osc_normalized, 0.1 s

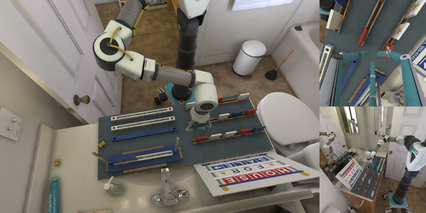R 508 -243 121, -1 0 -100, 96 -28 -1, 28, tips 0 -20 199, 17 10 200, -18 10 199. Base. Camera 737 -507 945, -45 16 -88, 42 90 -5

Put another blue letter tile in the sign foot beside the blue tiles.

[0.014, 0.149, -0.012, 0.000, 0.000, 0.000, 0.69, 0.000, 0.000, 0.000, 0.000, 0.000, 0.000, 0.000, 0.000, 0.000, 0.000, 0.000, 0.000]
